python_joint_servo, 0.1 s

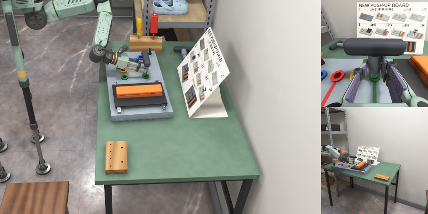R joints 1 103 107 117 151 95 -114, 694 -407 110, 92 -18 -34, -19 -98 0, 32. Torso joints 606. Base. Camera 138 -1929 1197, 31 70 -64, 93 -35 6
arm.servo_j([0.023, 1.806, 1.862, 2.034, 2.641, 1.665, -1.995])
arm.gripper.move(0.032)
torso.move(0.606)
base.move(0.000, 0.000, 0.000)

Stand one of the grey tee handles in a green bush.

arm.servo_j([0.018, 1.800, 1.872, 2.038, 2.667, 1.655, -2.009])
arm.gripper.move(0.022)
